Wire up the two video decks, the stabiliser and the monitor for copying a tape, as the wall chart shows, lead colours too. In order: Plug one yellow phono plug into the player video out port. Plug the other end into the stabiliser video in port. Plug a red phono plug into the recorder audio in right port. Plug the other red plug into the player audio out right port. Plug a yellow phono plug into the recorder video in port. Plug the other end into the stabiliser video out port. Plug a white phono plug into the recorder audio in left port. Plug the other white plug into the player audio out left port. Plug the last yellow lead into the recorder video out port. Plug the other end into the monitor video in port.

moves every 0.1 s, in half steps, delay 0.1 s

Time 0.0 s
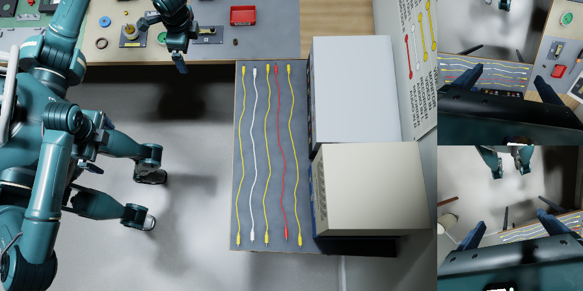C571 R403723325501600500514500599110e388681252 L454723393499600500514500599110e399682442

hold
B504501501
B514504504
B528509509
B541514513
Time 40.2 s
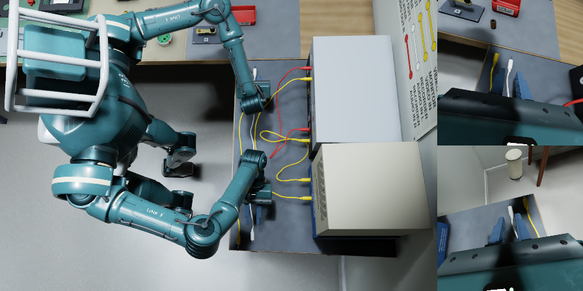C571 R495802285497564423400500505023e465730269 L499803414504564577600500495022e473727430

hold
hold
R499512487500498500500 L502512516
R498524474 L502522533
R496532466500498500500 L502530540
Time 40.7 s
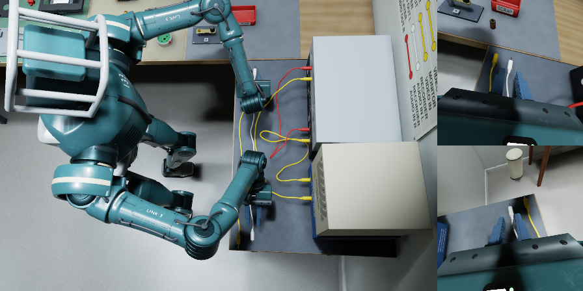C571 R495804283497564423400500504023e465730269 L499804416504564577600500495022e473727431

R499530466 L503528536
R497524472 L503524528
R499516480 L501516520
R501510488 L501510513
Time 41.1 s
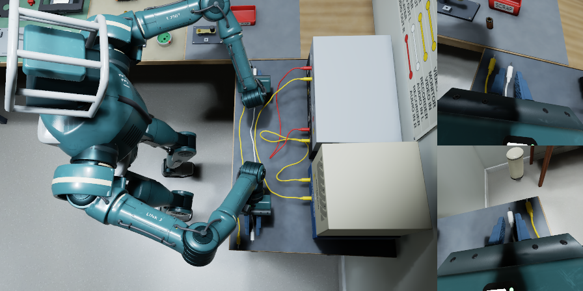C571 R495809277498564423400500503023e463733265 L500810423504564577600500495022e472730435

R500506493 L500506507
hold
hold
R500500500 L500500500
hold
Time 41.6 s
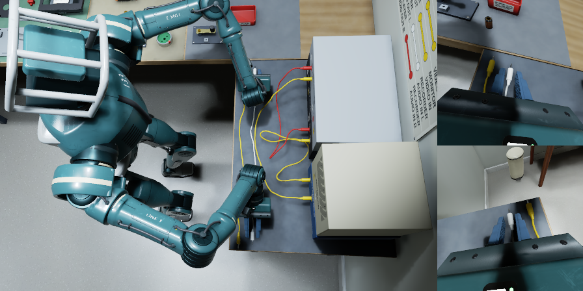C571 R495810275498564423400500503023e463733264 L500811424504564577600500495022e471730436

hold
R500500500500500500477 L500500500500500500478
hold
hold
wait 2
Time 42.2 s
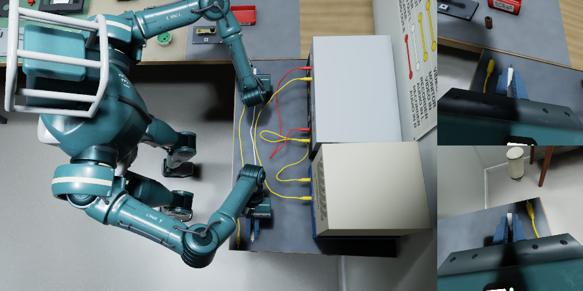C571 R495810275498564423400500503011e463733264 L500811424504564577600500495011e471730436

hold
R502492504500494500500 L501492498500504500500
R503476509500486500500 L503478492500512500500
R510458528500474500500 L506458487500524500500
R517448554500460500500 L511442483500538500500
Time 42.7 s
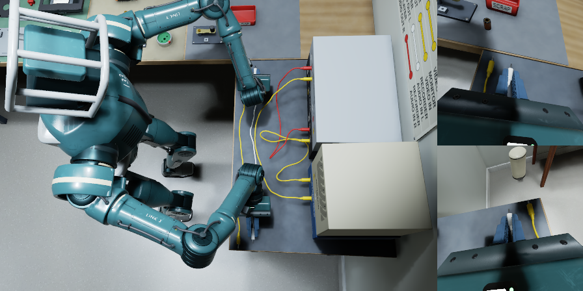C571 R495808276501564423400500499011e463732264 L500809424507564576600500491010e471729437

R525458584500450500500 L519436486500546500500
R533476606500446500500 L523438491501550498500
R538492619500448500500 L527442496501550498500
R538498624500448500500e523494578 L529446500500550500500e474446535
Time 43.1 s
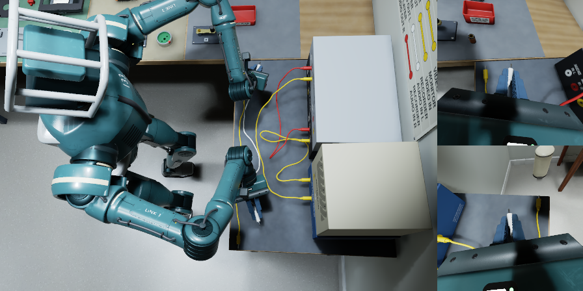C571 R500800292526564428406500466011e466726270 L503796421530564571592500461010e469718441

R535498624500448500500e518492577 L529448500500548500500e468458548
R536496623502448501500e513492571 L527450499500548500500e461482563
R536496625502448501500e508496568 L532452499500550500500e454502573
R535498627503448499500e504498565 L535458502501550498500e451504570
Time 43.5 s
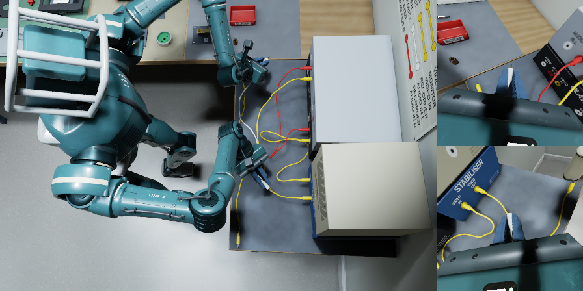C571 R508799318550564442425500434011e470725286 L509785420552564556573500432010e462710451

R534498626501450498500e501498563 L539466502501550498500e448512566
R535498624501450498500e499498562 L545474501501550498500
R534498626502448501500 L549480502500550500500
R533498628502448501500 L554486502500550500500e453512545
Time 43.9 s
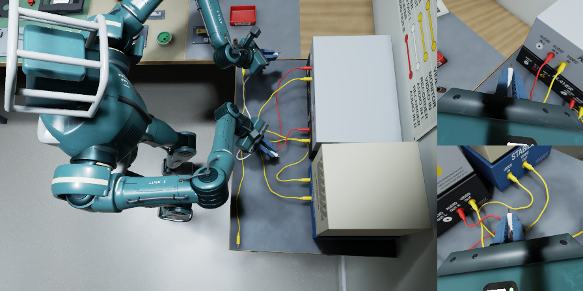C571 R515799345568564464454500411011e470725300 L517778421569564534544500410010e452712465

R545502617503452499500 L557492502500550500500e459520540
R565512597501458498500 L559502498500550500500
R572516565501470498500 L554508491500542500500
R557516531502482501500 L539514485500528500500
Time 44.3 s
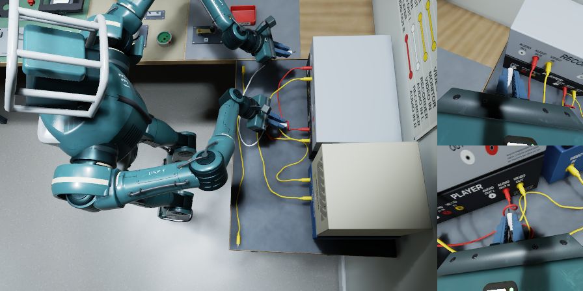C571 R525799369576564489486500401011e469727311 L529776421576564507509500400010e444715473

R538510508502492501500 L524512485500516500500
R522508500 L513510492
R512504501 L508506496500502500500
R506502499
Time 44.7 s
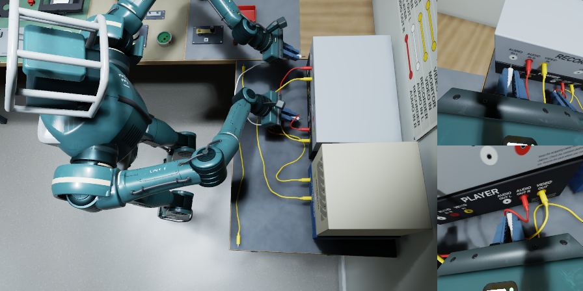C571 R533802373576565496495500400011e468730313 L535779418576564496495500400010e446715472

R503502499500500500500
L500500500
hold
hold
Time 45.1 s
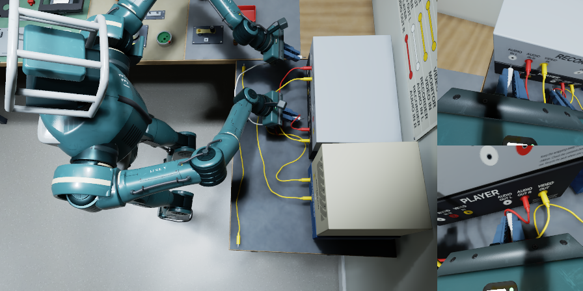C571 R534802374576564496495500400011e468731314 L536779418576564496495500400010e446716471

R506498499500496500500 L506500499e497506501
R511496498500494500500 L510498499
R514496497 L513498499
R516496498501498498500 L514496497
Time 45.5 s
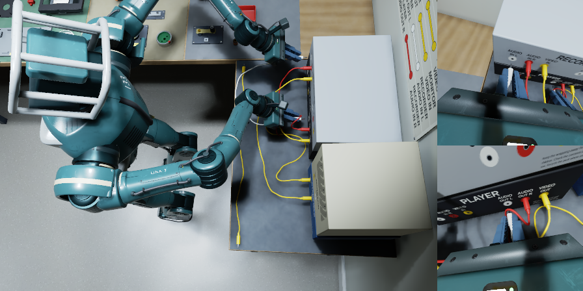C571 R536802373576565498497500400011e469732312 L537779418576564496495500400010e446717471

R513502499 L511502498
R510502499 L512502501
R510500499 L510500499
R510500499 L510500499
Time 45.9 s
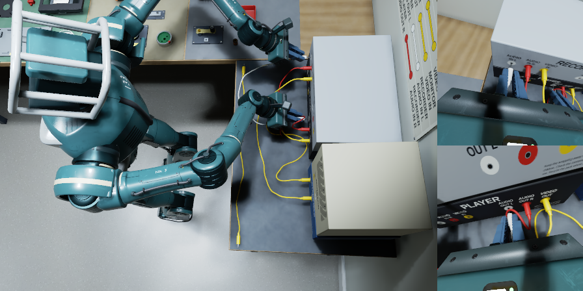C571 R538802373577564499498501400011e469732312 L540779418576564496495500400010e448716470

R509500501 L508500498
R510500499 L507500500
hold
hold
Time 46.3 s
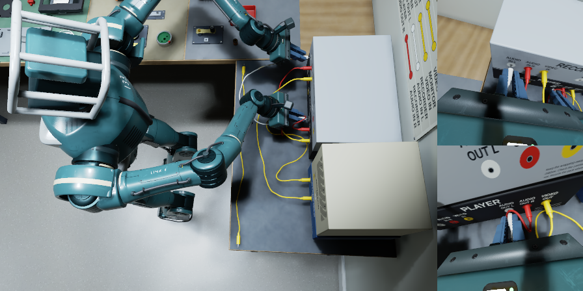C571 R539801373577564499498500400011e469733313 L541779418576565496495500400010e449716469

hold
R514502500499500497500 L514500500499500497500
R524502499499500494500 L524500499499500494500
R527502499500500493500 L527500499500500493500
R530502498500498493500 L528500497500502493500
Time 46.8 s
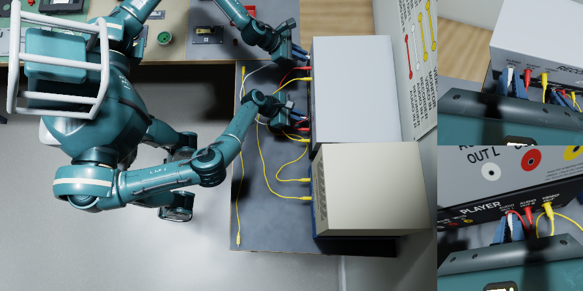C571 R540802373578563498497500400011e468733314 L542779418577563496495500400010e450716468

R530502498 L528500497500502493500
R526500498 L523498498
R526500498501500496500 L523498498499500494500
hold
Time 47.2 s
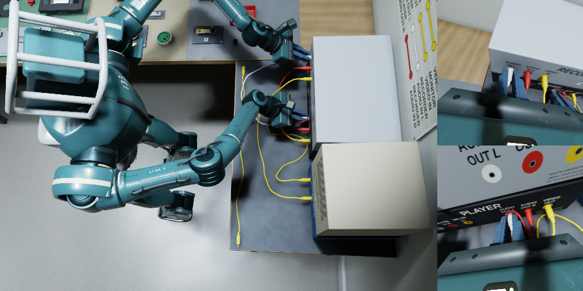C571 R542802373578563498498500400011e468734314 L543779418578562496495500400010e450717467

hold
R511500498501498498500 L510498499500502500500
R500500500501498503500 L500498500499502504500
R498500499501500503500
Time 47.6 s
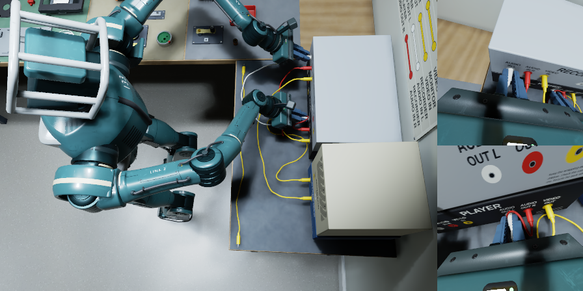C571 R542802373578563499498500400011e468734314 L543779418577563496495500400010e450717467

L500500500500500500500
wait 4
L498500499
hold
hold
R498500499499500502512 L497500498500500500512
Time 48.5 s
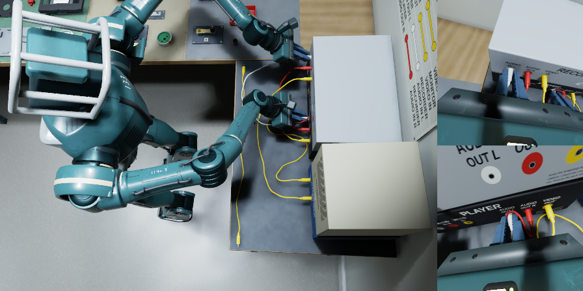C571 R542802373577564499498500400011e468734313 L543779418577564496495500400010e450716468

hold
hold
L499498502
R490492501 L492492502
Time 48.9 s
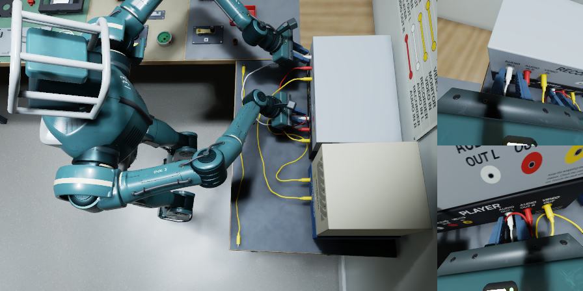C571 R541802373577564498498500400023e468733313 L543779417577564496495500400022e450716468

R474480499 L476480503
R449462490501506498500 L451464513500494500500
R421448474500512500500e505440467 L422452527500486500500
R411452446500524500500e503440459 L412460528500472500500
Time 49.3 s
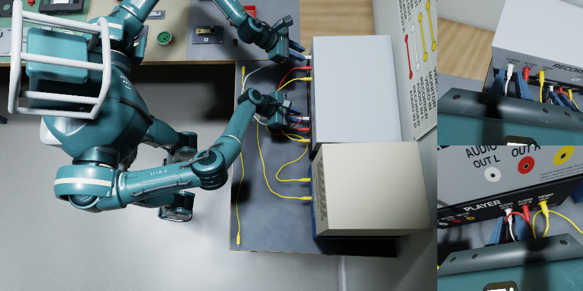C571 R536798372577564497497500400023e469729310 L538775418577564497496500400022e446715471

R417468411500540500500e502456458 L417484517499456502500
R430490386499550502500 L430508504501446503500
R440500373499556502500 L440520496501442503500
R444504368499558502500 L443522491500442500500e565490442
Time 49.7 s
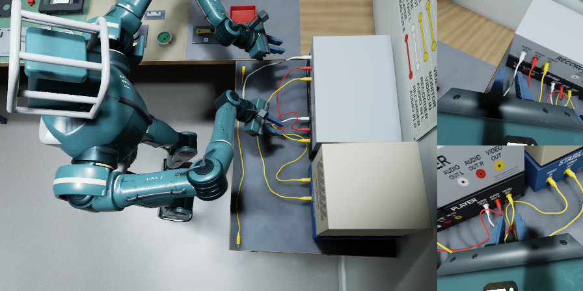C571 R519791356574564479472501404023e470720301 L521771422574564518523500403022e442714474

R442506367498560499500 L443524488500442500500
R442506367497560501500 L444526487500442500500
R441506369499558502500e493504438 L442526485500442500500
R440506371499558502500 L442526485500442500500
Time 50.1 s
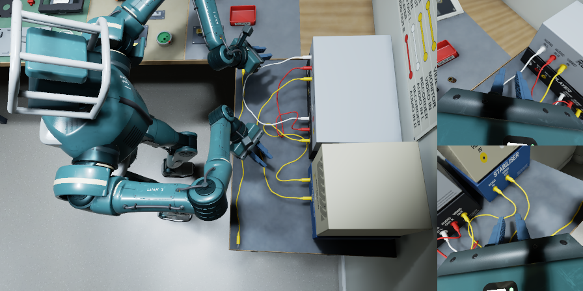C571 R507792329559564451436501423023e469721289 L509775420561564546561499420022e455713462

R439506372499560502500 L442526485499442502500e548510431
R439506372499560502500 L442534485499442502500e543500432
R439508375497560501500 L446542488500442500500e537500433
R445520388497560501500 L453564495500444500500e532512437
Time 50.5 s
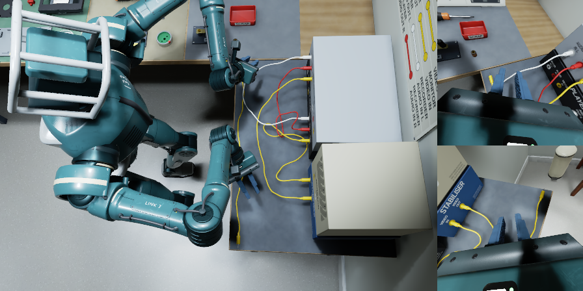C571 R494793303535565432411500455023e466722274 L497781417537564567588499452022e465715448

R455536412500560500500 L468588505499448502500e526536455
R470542441500550500500 L482590509499458502500e518552469
R484534470499536502500 L492568509499472502500
R493522488499520502500 L497540505498486499500
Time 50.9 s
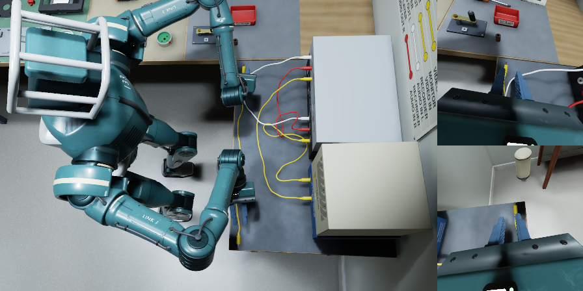C571 R485799284505565424400500494023e462727262 L489797418510564576599500487022e470722438

R498514496500510500500 L499520502498494499500
R499508497 L500512500
R500504500500502500500
R500502500 L499502502500500500500
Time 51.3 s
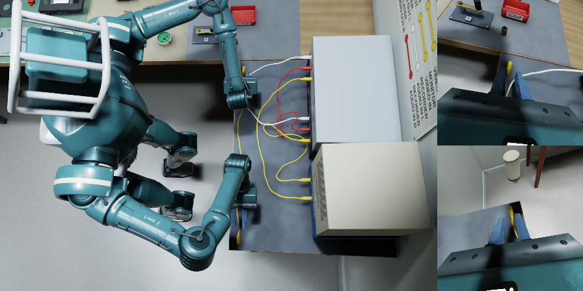C571 R484802282497564424400500504023e462730262 L489803418505564576600500494022e471726437

hold
L500500500
hold
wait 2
R497512486500498500500 L499510512500502500500
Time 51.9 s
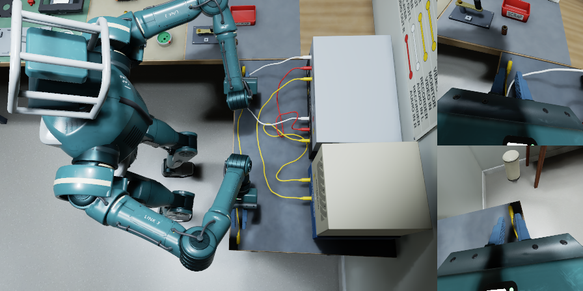C571 R484803282496564424400500505023e462730263 L489803418505564576600500494022e471726437

R496524473500496500500 L500522522500506500500
R496530466 L501528532
R498528467 L502528533
R499524473 L503524528
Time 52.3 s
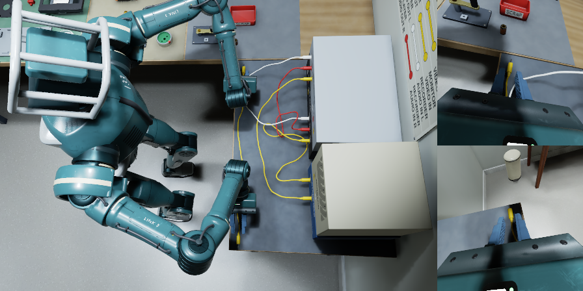C571 R483807277498564424400500503023e461732260 L489806422507564576600500491022e470728440

R500516478 L503516521
R499510487 L501510513
R500506493 L500506507
hold
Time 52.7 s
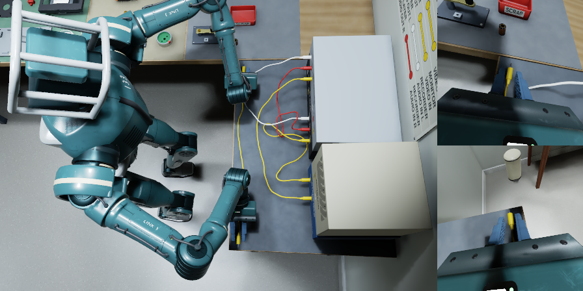C571 R483810273498564423400500503023e459733257 L489810427507564576600500491022e469729443

hold
R500500500 L500500500
hold
hold
R500500500500500500477 L500500500500500500478
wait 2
